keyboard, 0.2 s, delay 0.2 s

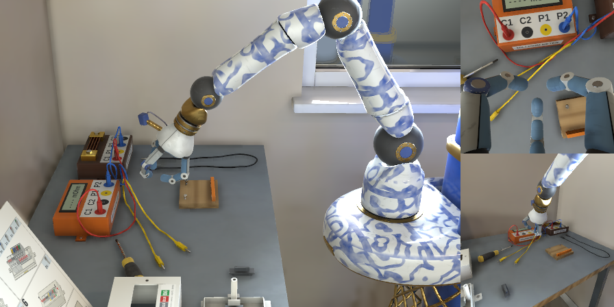R -175 710 1336, -51 86 8, 53 25 81, 30, tips 0 -23 133, 20 12 133, -20 12 133. Base. Camera 833, 0 44 90, 100 -1 0

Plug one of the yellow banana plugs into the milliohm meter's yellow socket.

> d13 f30 s33 k2 e3 l11
